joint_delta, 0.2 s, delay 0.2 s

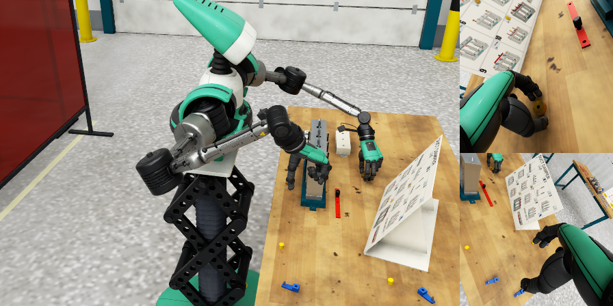R joints 111 110 -80 116 113 -86 -24, 311 -429 351, -2 -1 -100, 82 57 -2, 68, tips 15 5 124, 24 88 125, 6 88 125, -9 40 66, -21 39 59. L joints 69 43 -87 65 115 -51 -65, 553 200 16, -1 0 -100, -34 94 0, 38, tips 15 -21 124, 24 -73 125, 6 -73 125, -10 -40 66, -21 -39 59. Torso joints 346. Base. Camera 289 -1487 1012, -14 86 -49, 99 16 0

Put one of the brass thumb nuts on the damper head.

R500499500500500500501499t500500500m500500500r500500500l501500500 L497496503492500499496501t500500500i500500500m500500500r500500500l500500500 B500500500
